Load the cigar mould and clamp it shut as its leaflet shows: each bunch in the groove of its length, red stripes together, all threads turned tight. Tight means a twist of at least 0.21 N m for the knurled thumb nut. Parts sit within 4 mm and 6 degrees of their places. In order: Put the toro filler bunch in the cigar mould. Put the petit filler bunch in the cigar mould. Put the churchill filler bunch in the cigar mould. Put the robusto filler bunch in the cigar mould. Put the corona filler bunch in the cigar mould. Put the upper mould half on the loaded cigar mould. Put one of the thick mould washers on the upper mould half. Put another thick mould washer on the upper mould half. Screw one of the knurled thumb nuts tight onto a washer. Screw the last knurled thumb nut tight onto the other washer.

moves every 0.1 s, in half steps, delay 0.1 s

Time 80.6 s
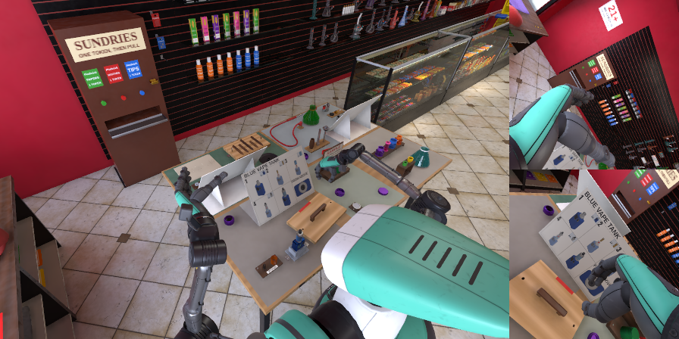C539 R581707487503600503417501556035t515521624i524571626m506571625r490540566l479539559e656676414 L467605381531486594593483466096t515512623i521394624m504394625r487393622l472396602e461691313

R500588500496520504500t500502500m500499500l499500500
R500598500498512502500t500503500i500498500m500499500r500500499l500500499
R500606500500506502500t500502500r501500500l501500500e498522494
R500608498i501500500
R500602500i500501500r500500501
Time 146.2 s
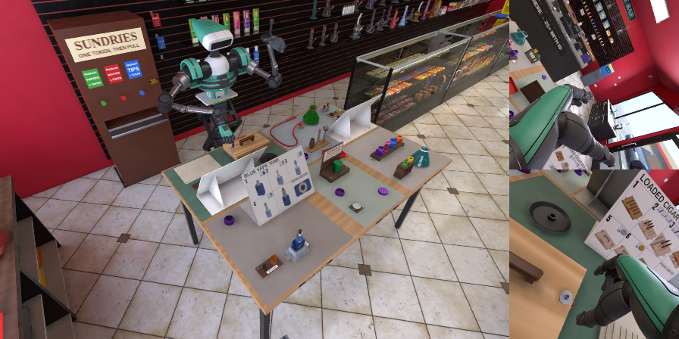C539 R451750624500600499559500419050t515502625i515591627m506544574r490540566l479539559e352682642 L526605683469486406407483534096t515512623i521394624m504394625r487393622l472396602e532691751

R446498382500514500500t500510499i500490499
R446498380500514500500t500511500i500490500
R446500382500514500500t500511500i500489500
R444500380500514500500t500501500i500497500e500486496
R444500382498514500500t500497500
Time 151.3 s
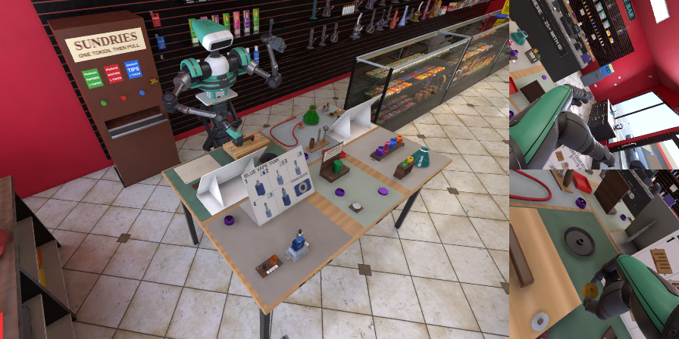C539 R468747619499600499596500471013t515528624i515568625m507545566r490542559l479541553e363681637 L525605683469486406407483534096t515512623i521394624m504394625r487393622l472396602e532691751

R577498596502456500500
R575500596500456500500
R577498596500456500500
R579498596500456498500
R577498596502456498500e591510513
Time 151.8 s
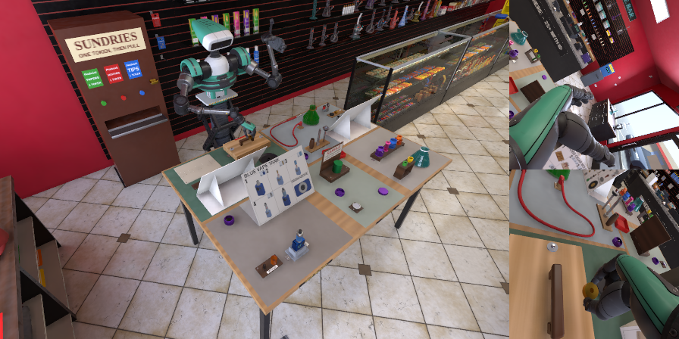C539 R489747644499600499599501510013t515528624i515568625m507545566r490542559l479541553e382685636 L526605683469486406407483533096t515512623i521394624m504394625r487393622l472396602e532691751

R572504589502458498500
R564512581500462500500
R548530562500472500500
R529546538500484498500
R513550517500492498500
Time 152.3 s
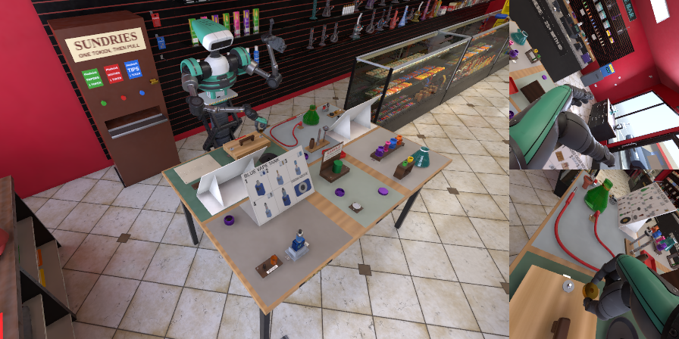C539 R506750665499600500590501543013t515528624i515568625m507545566r490542559l479541553e404689641 L526605683469486406407483533096t515512623i521394624m504394625r487393622l472396602e532691751

R502540504
R498522500
hold
R500500500
R500500500
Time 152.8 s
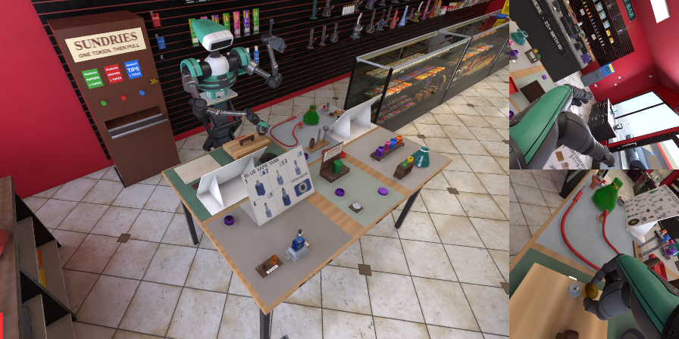C539 R508758667500600500588500547013t515528624i515568625m507545566r490542559l479541553e406693644 L526605683469486406407483534096t515512623i521394624m504394625r487393622l472396602e532691751

hold
R498500504
R495500508
R493502512
R491506517
R489508517
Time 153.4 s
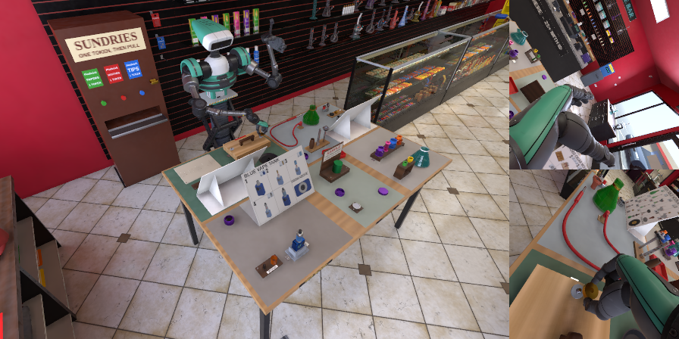C539 R507758669500600500588500547013t515528624i515568625m507545566r490542559l479541553e406693644 L526605683469486406407483534096t515512623i521394624m504394625r487393622l472396602e532691751

R491508513
R495508508500504500500
R498510504500508500500e500496498
R500508500500522500500e496496498
R500504500500540500500
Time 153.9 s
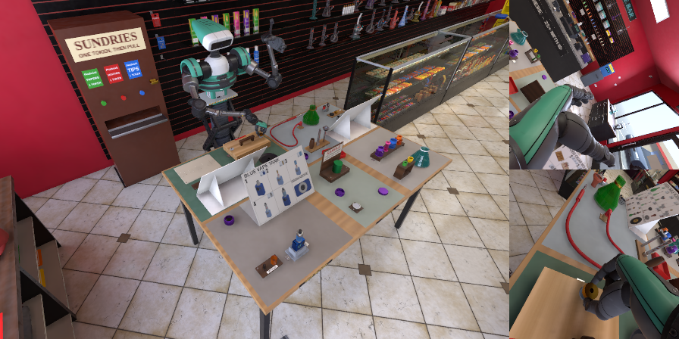C539 R506761671500600500590500543013t515528624i515568625m507545566r490542559l479541553e404694644 L526605683469486406407483534096t515512623i521394624m504394625r487393622l472396602e532691751

R498502502500554502500t501506499
R500502504500564502500t502506499
R500502502500570500500
R500500502498572500500
R500500500498570500500
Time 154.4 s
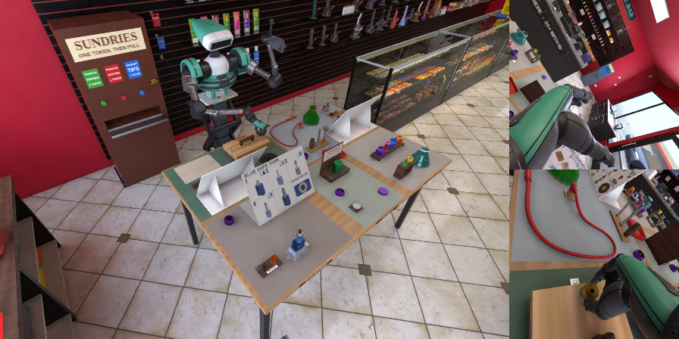C539 R506761671500600501600500492013t514528624i515567625m507545566r490542559l479541553e402698646 L526605683469486406407483534096t515512623i521394624m504394625r487393622l472396602e532691751

R500500502498568500500
R500500502498554500500
R502500502500538500500
R500500500500522502500
hold
